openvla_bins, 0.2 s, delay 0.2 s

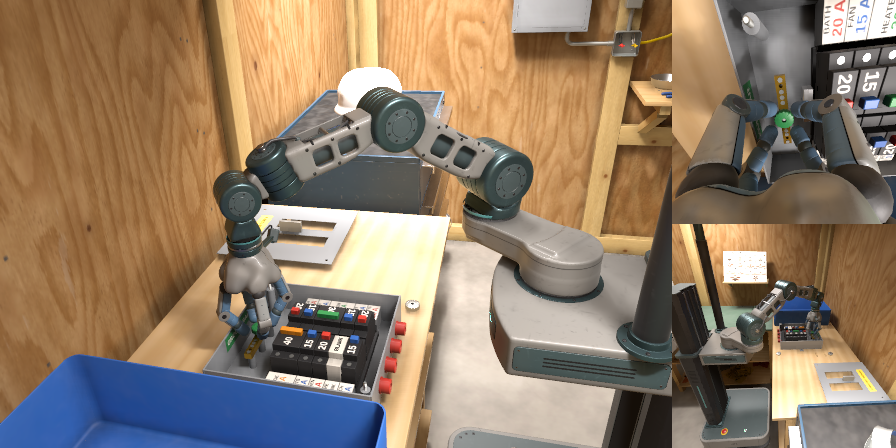R -145 183 1022, 6 88 47, 40 41 -82, 33, tips 0 -26 158, 26 0 157, 0 26 158, -26 0 158. Base. Camera 704, -6 -88 -47

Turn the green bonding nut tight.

128 129 128 123 52 87 49 128 130 128 126 128 128 128 126 128 130 128 128 128 128 128
